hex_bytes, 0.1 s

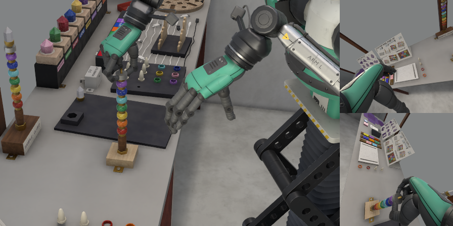R -98 694 1212, -1 100 0, -72 0 -70, 13, tips 17 27 107, 18 66 108, 6 44 67, -10 40 59, -21 40 54. L 79 576 868, 0 100 0, 97 0 23, 96, tips 15 12 123, 21 -106 124, 4 -106 125, -13 -107 122, -28 -104 102. Base. Camera 1751, 2 55 84, 100 -4 0

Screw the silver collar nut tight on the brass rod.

800800800800800800FFF8037E78127FF8158198008007F4800800800800800800800800800800800800000800800800800800800800800800800800800800800800800800800
